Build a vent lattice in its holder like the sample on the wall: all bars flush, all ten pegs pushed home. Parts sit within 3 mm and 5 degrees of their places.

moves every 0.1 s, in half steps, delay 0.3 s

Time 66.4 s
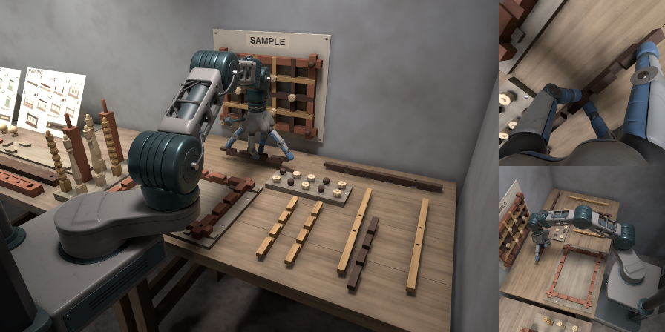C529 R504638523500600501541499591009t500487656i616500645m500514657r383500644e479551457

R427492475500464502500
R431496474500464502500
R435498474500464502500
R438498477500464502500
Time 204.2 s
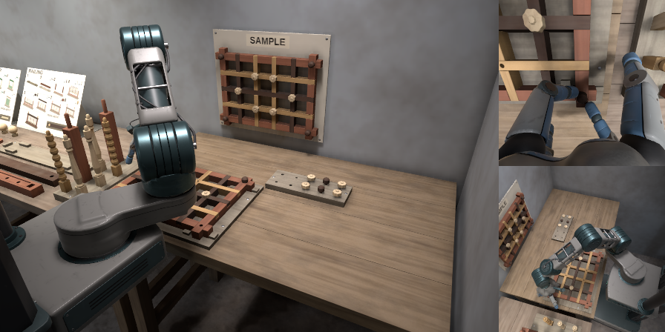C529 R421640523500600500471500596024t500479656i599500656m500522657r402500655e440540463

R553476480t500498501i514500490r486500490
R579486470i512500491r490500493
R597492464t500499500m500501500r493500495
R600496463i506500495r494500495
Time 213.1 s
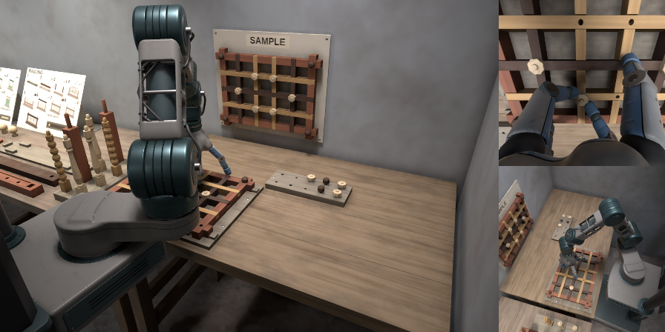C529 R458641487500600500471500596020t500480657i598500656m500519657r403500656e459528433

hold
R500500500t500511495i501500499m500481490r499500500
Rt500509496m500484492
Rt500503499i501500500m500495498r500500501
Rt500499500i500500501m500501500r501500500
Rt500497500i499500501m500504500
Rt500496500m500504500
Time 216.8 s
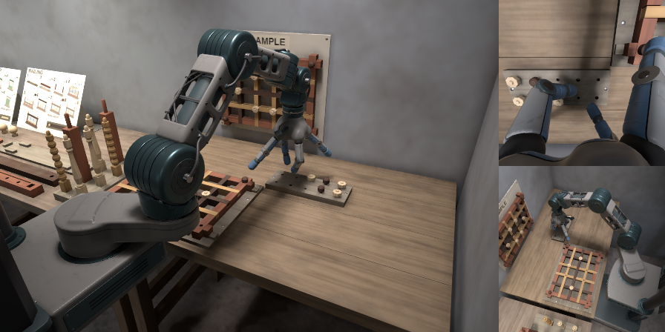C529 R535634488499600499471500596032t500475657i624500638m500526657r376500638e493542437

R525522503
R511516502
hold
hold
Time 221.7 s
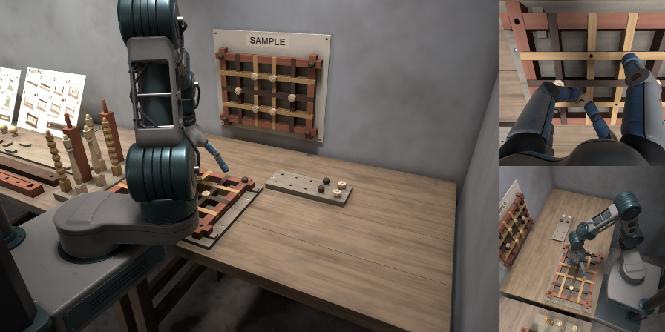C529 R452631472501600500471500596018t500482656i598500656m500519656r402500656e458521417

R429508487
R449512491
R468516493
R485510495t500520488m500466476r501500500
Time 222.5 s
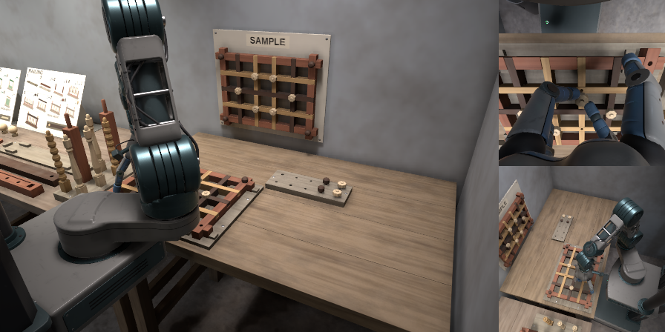C529 R429634468500600500471500596018t500482656i597500656m500519656r403500656e450522419

R500504500i502500499r499500499
R500508500
R500510500
R500508500
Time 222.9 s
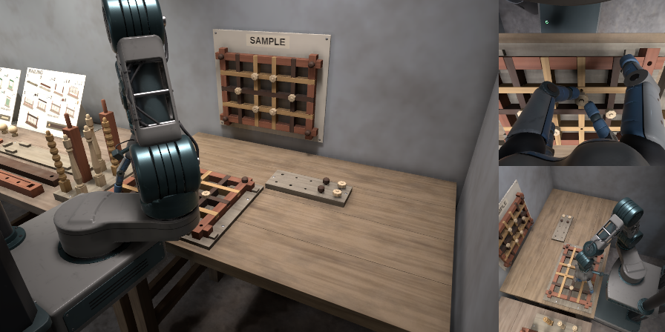C529 R429635468500600500471500596019t500481656i595500657m500519656r405500657e451522419

R500508500
R500508500
R500510500
R500512500
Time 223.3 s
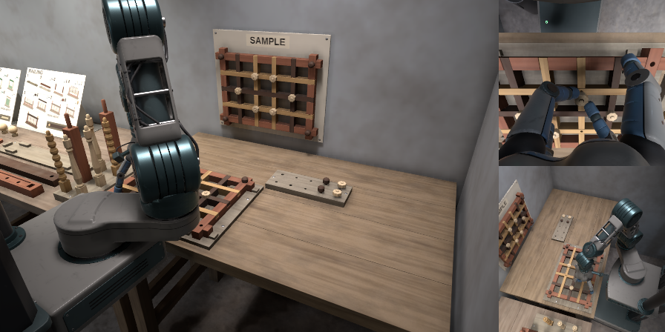C529 R429637468500600500471500596019t500481656i597500656m500519656r404500656e450522420

R500512500
R500510500
R500510500
R500510500
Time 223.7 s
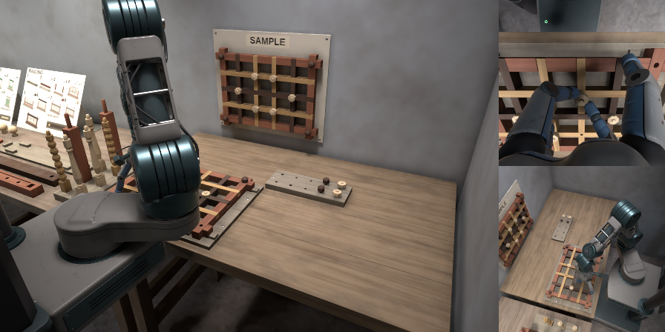C529 R429639468500600500471500596019t500481656i597500656m500519656r404500656e449523422

R500510500
R500508500
hold
R502502502t500511495i501500500m500481490r499500500
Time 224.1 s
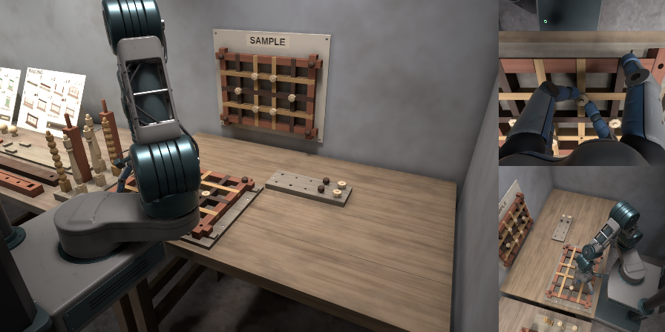C529 R429641468500600500471500596019t500481656i597500656m500519656r404500656e449523423

Rt500514493m500477487
Rt500517491m500473483
R500502500t500520489m500468479
Rt500523487m500465476
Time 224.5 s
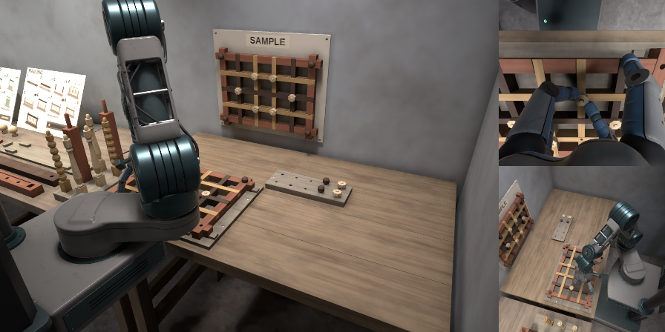C529 R429641468500600500471500596019t500481656i597500656m500519656r403500656e449524423

Rt500518490m500472482
Rt500506497m500490495
Rt500499500m500501500
Rt500497500m500504500
Rt500497500
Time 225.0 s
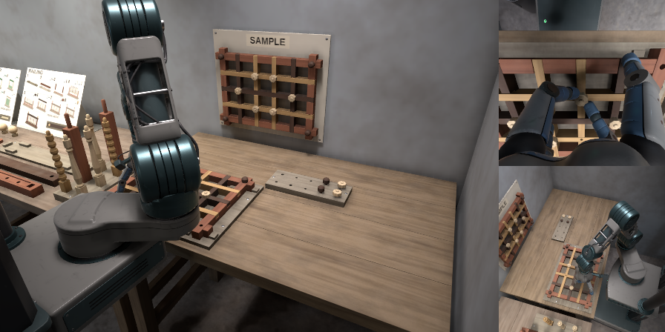C529 R429641468500600500471500596019t500481656i598500656m500519656r403500656e449524423

hold
hold
hold
R500492500
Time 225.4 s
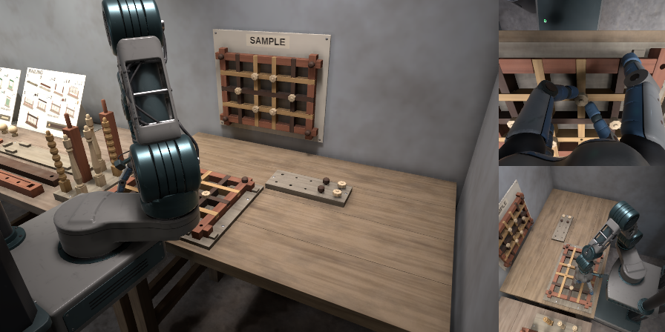C529 R429642468500600500471500596025t500478656i598500656m500522656r403500656e449524423

R502482500t500498501i526500482m500502501r473500482
R509470502t500502499i524500484m500496499r475500484
R523464501t500507497i516500490m500489495r484500490
R550470503t500502499i509500493m500498499r491500493
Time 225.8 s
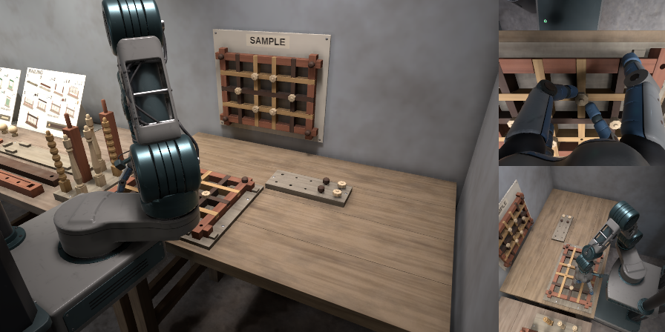C529 R429640468500600500471500596027t500477656i598500656m500523656r402500656e449523422

R579482503t500505498i500500501m500493497r499500499
R597492503t500497502i504500496m500504502r496500496
R603496504t500501500i499500501m500496499r501500500
R605498503t500495503i503500497m500507504r497500497
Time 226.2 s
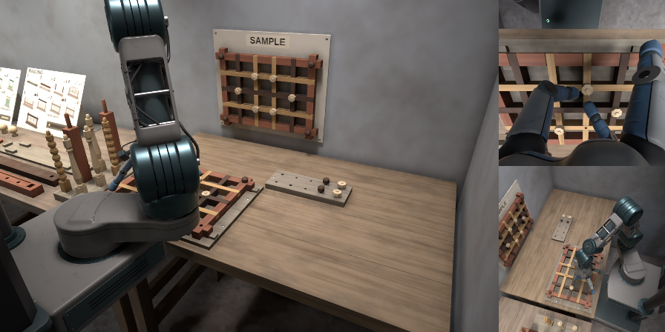C529 R437634469500600500471500596017t500481655i621500641m500517654r380500642e454521417

R605498503
R605500503m500507503
R606500505
R605500503
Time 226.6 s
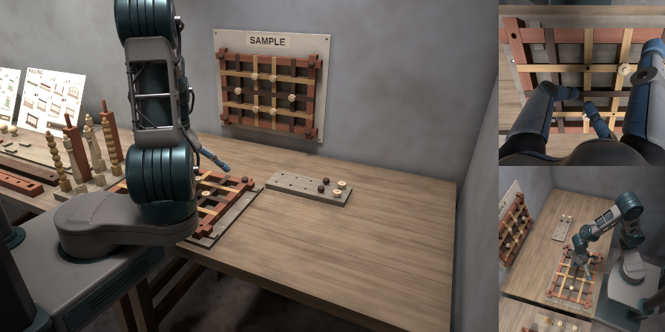C529 R459633469499600500471500596020t500479656i622500640m500518655r378500640e460521415

R603500504
R603500504e537520508
R606500505
R605500503
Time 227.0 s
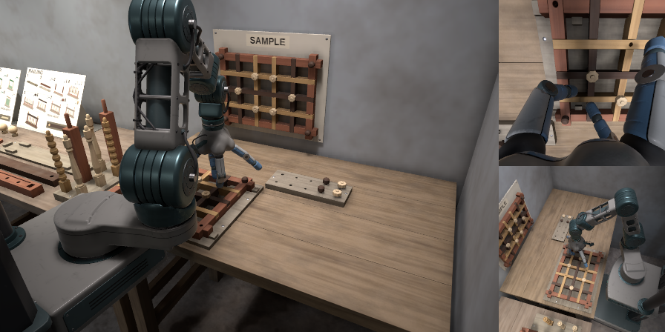C529 R481633470499600500471500596028t500477658i624500638m500523657r376500638e468523416

R606500505
R606500505
R606500505
R603502504
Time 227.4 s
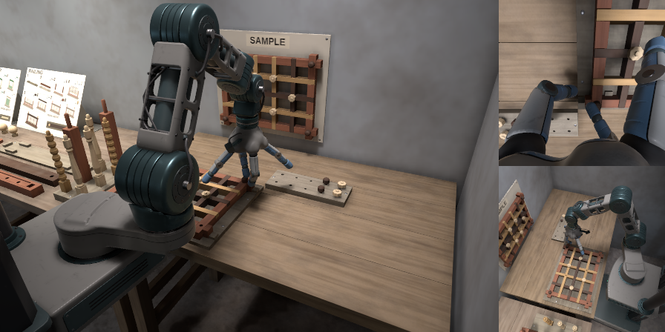C529 R504633471499600500471500596028t500477658i624500638m500524657r376500638e477528419

R603502504
R601502504
R597504505
R583508504
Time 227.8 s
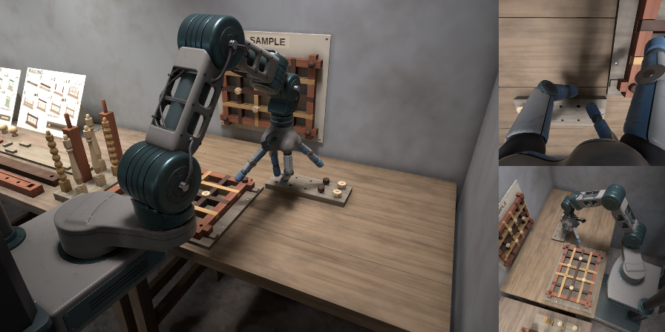C529 R526633471499600500471500596028t500477658i624500638m500524657r376500638e488534424

R568512503
R548518502
R527522502
R511514502e508516500
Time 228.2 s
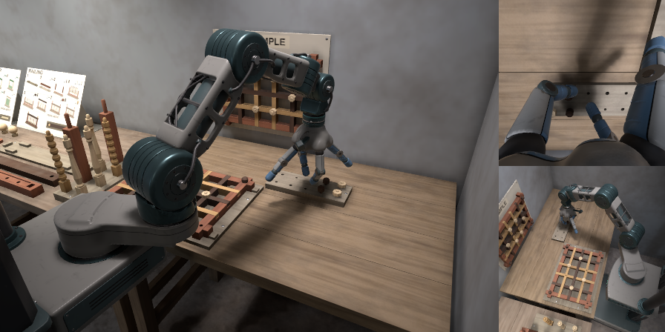C529 R546634472499600500471500596028t500477658i624500638m500524657r376500638e498542428

hold
R500500500
hold
hold
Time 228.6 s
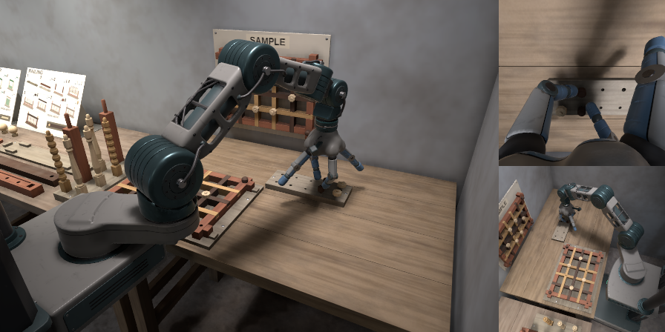C529 R551638472500600500471500596028t500477658i624500638m500524657r376500638e501545429

hold
R500512500
R500526500
R500528500
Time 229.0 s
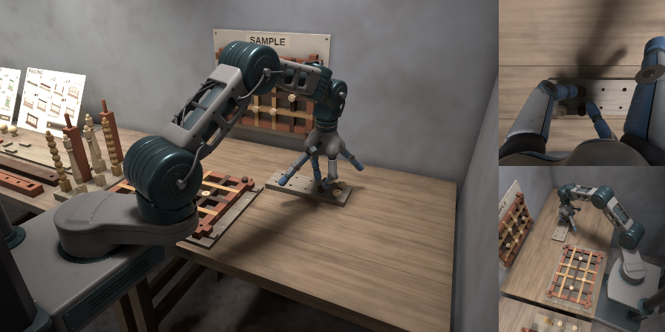C529 R551638472500600500471500596028t500477658i624500638m500524657r376500638e501545429

R500520500
hold
R500504500
hold
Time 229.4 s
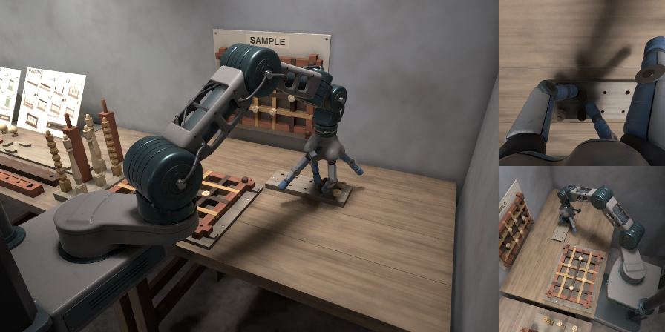C529 R551642472500600500471500596028t500477658i624500638m500524657r376500638e502547430

Rt500505500m500495500
hold
Rt500506500m500495500
Rt500502500
Rt500507497i498500502m500490496r502500502
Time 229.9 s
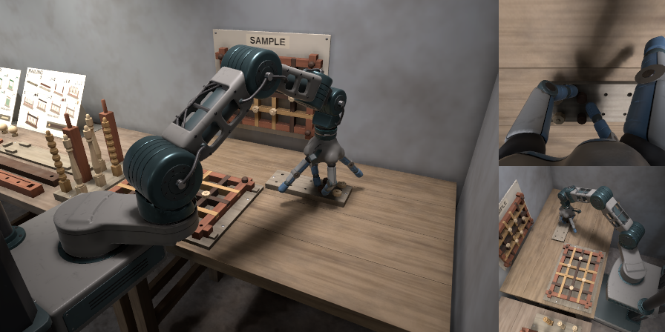C529 R551643472500600500471500596024t500479658i624500638m500522658r376500638e502547430

Rt500513493i494500505m500481490r505500504
Rt500516491i493500506m500476486r507500506
Rt500514492i493500505m500478487r507500505
Ri493500505m500479488r507500505
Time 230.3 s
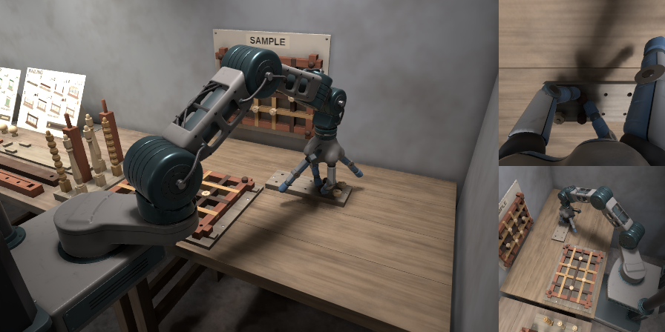C529 R551643472500600500471500596014t500484657i622500640m500517657r378500639e502547430

Rt500514493i493500505m500478487r507500505
Ri493500505m500477486r507500505
R500488500t500515492i493500505m500476486r507500504
R498466500i493500504r507500504
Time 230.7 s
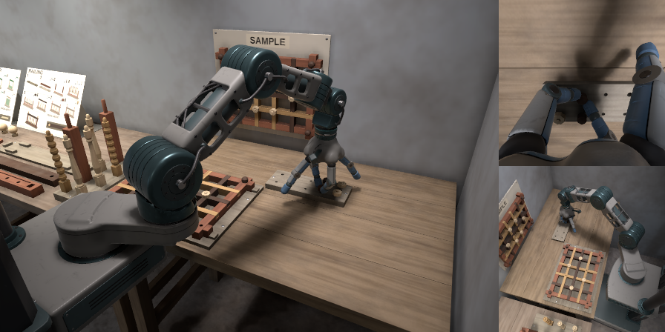C529 R551643472500600500471500596013t500485656i614500646m500517657r386500646e502547430

R480450500i493500504m500477486r507500504
R449450499t500514492i492500504r504500503
R420460499i493500504r504500502
R403474497i494500503r504500503
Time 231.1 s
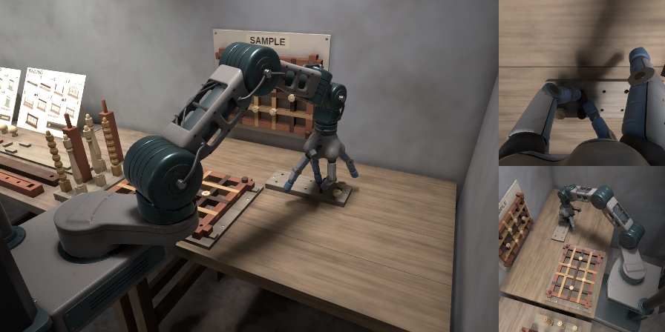C529 R550637472500600500471500596013t500484656i606500651m500517657r394500650e500544428

R395488497m500476486r505500503
R391496498
R389498500t500515492m500476485r504500502
R391498500
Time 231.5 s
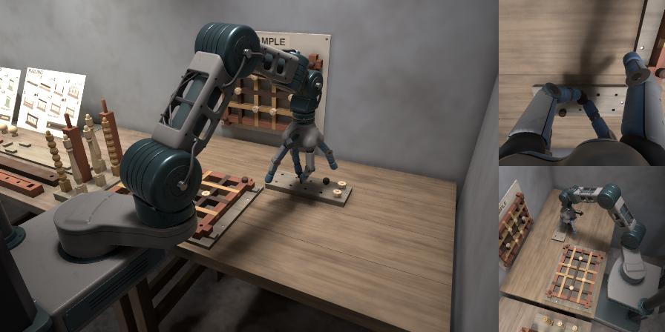C529 R531631472501600500471500596013t500485656i599500655m500517657r399500654e488533423

R391500498e452482480
R391500498
R391500498
R392500502
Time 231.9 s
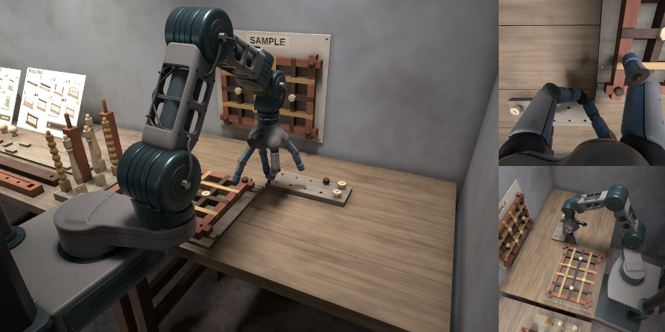C529 R507631472501600500471500596013t500485656i598500655m500517657r402500655e476527419

R391500500
R391500500
R391500498
R391500500
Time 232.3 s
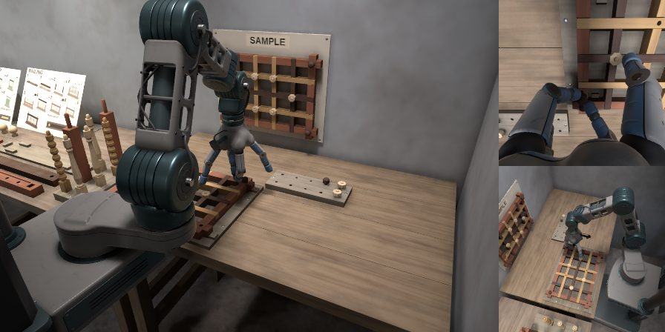C529 R484631472501600500471500596013t500485656i598500655m500517657r402500656e467523416

R393500499
R393500499
R391500500
R391500498
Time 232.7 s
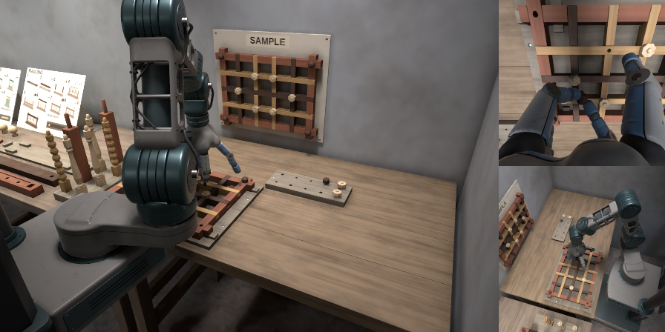C529 R461631472501600500471500596013t500485656i598500655m500517657r402500656e460521415

R391498500e469506515
R391498500
R393500497
R393502499
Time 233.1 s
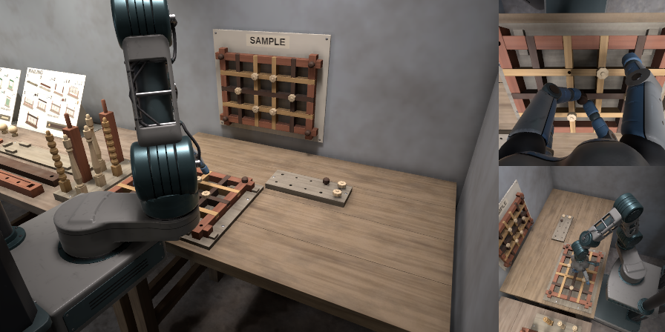C529 R437631472501600500471500596013t500485656i598500655m500517657r402500656e454521418

R393502499
R395500499
R403502499
R418504500
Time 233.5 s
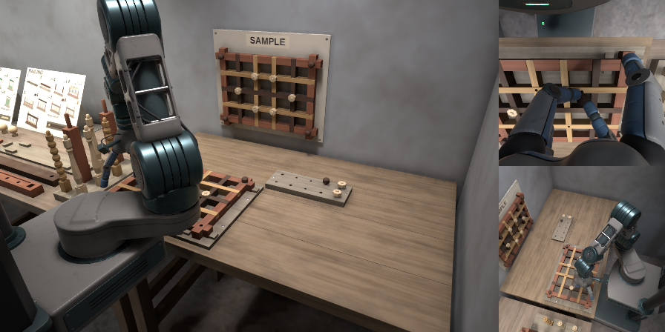C529 R414631471501600500471500596013t500485656i598500655m500517657r402500656e446522424

R436508500
R455512500
R473512500
Rm500475485
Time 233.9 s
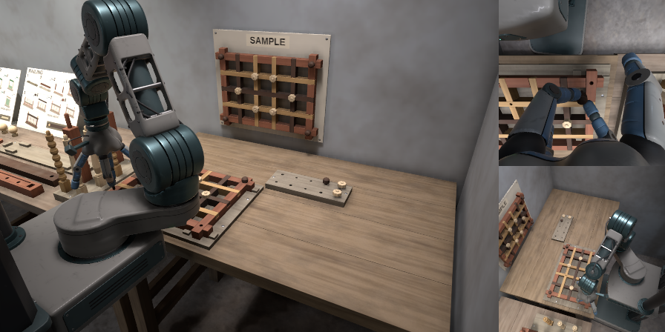C529 R396632471501600500471501596013t500485656i598500655m500517657r402500656e437525430

hold
hold
hold
hold
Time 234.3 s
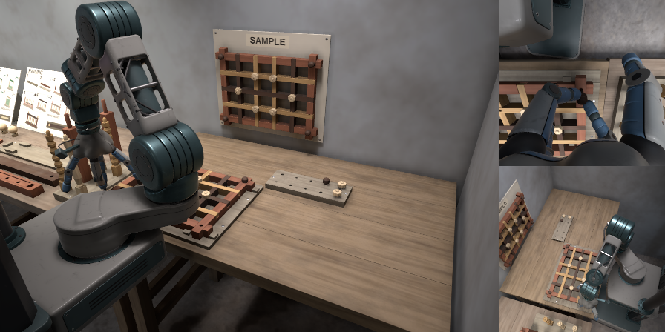C529 R393634471500600500471500596013t500485656i598500655m500516657r402500656e435525432

R502504500
R502510500
R502510500t500514493
R500508500
R500508500
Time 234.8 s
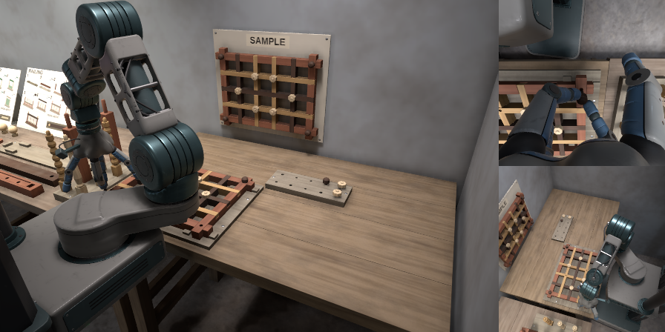C529 R393634471500600500471500596013t500485656i598500655m500516657r402500656e435526432

R500508500
R502510500
R502510500t500514493m500477486
R500510500
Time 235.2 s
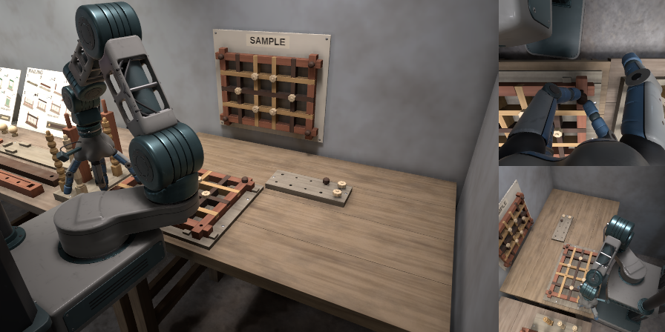C529 R393636471500600500471500596013t500484656i598500655m500516656r402500656e434526433

R500512500
R500512500
R500512500
R500510500
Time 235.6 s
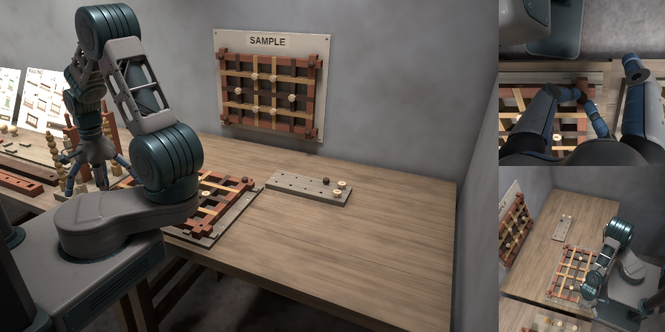C529 R393639471500600500471500596013t500484657i598500655m500516656r402500656e433527434

R500508500
hold
hold
R500500500
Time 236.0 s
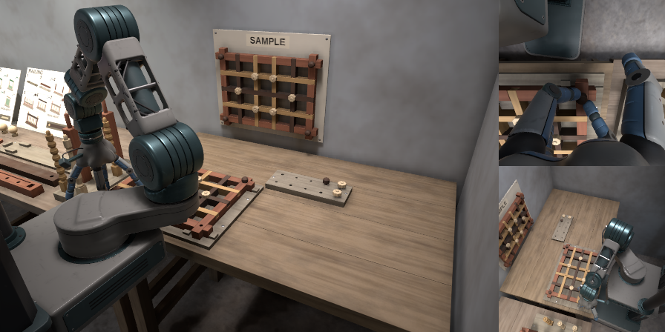C529 R393641471500600500471500596013t500484657i598500655m500516656r402500656e432528434

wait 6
Rt500510495m500482490
Rt500503498m500494497
Rt500499500m500501500
Rt500497500m500503500
Rt500495500m500505500
R502500500t500496500
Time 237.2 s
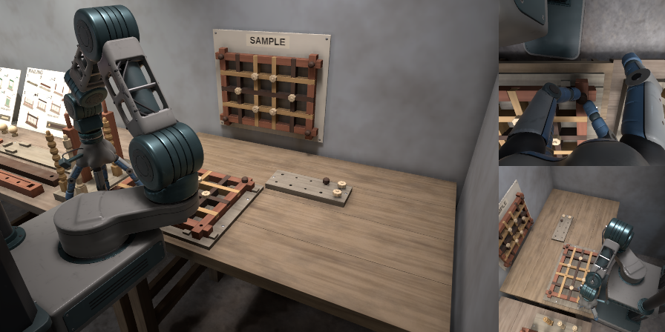C529 R393641471500600500471500596016t500482657i598500655m500517657r402500656e432528434

hold
hold
Rt500499500i505500498r495500498
hold
Rr496500498
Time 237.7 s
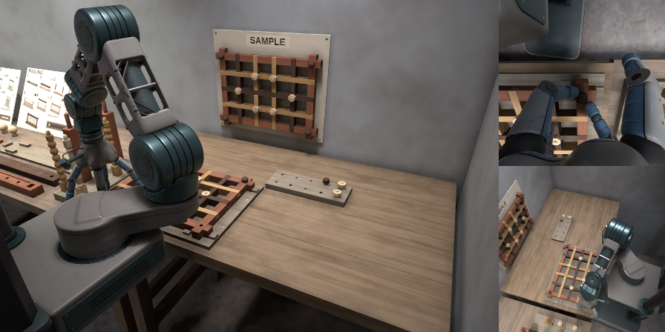C529 R393641471500600500471500596025t500478657i599500655m500522657r402500655e432527434

Ri509500494m500501500r491500494
Rt500499500i514500491r486500491
R500498500i514500490m500502501r484500489
R500490500t500499501i511500492r486500490
R502482500i509500493r490500492
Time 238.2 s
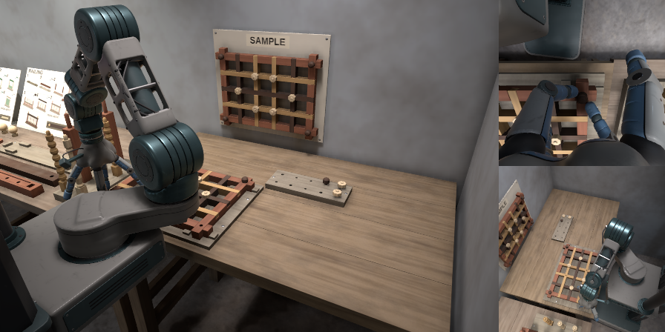C529 R393641471500600500471500596026t500477657i608500650m500522657r392500650e432527434

R511474502500502500500
R527470502500504500500i505500496
R557474506500506500500r498500498
R583486506500508500500i502500498
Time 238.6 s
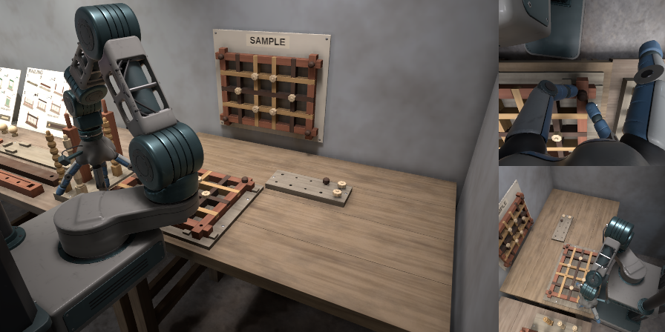C529 R394637471500600500471500596028t500476658i621500641m500524658r378500640e434526433

R602494508500512500500
R608496509500514498500
R610498508500514498500
R610500508500514498500
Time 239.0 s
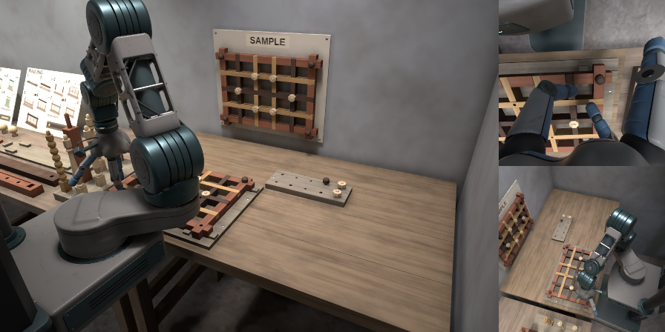C529 R410633472499600500477500597028t500476658i623500638m500524658r376500638e444523427

R610500508500516500500
R608500509500516500500
R608500509500516498500
R608500509500516498500
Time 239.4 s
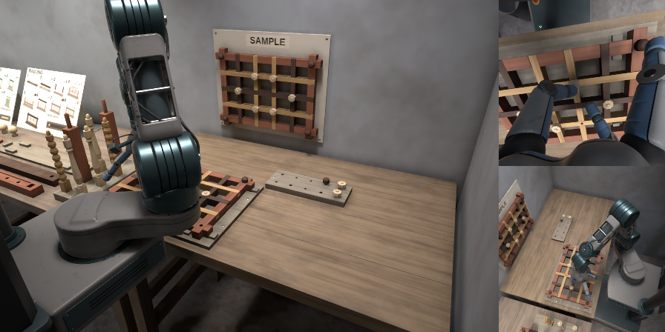C529 R434633474499600500488500599028t500476658i624500638m500524658r376500638e452521422

R610500508500518498500
R610500508500518498500
R608500509500518498500
R609500511502518500500
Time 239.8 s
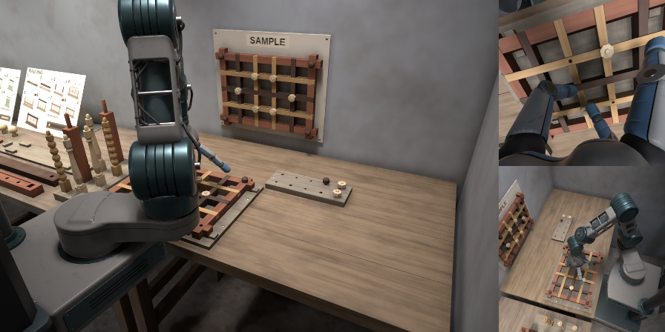C529 R457633476499600500500500600028t500476658i624500638m500524658r376500638e459522421

R611500510502518500500
R610500508500516498500
R608500509500516498500
R608500509502518498500
